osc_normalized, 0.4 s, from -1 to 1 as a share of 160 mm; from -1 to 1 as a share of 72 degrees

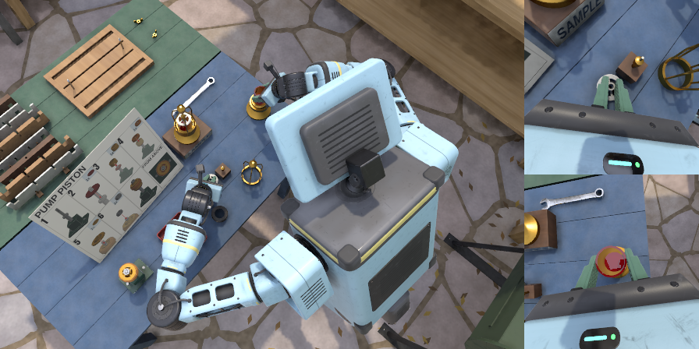R 583 -113 117, 54 14 -83, 25 -97 0, 46. L 475 200 26, 37 -52 -77, -81 -58 0, 12. Base. Camera 81 428 1407, 20 -26 -95, -66 -75 7

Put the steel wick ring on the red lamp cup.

[0.000, 0.000, -0.096, 0.000, 0.000, 0.000, 0.27, 0.000, 0.000, 0.000, 0.000, 0.000, 0.000, 0.85, 0.000, 0.000, 0.000]
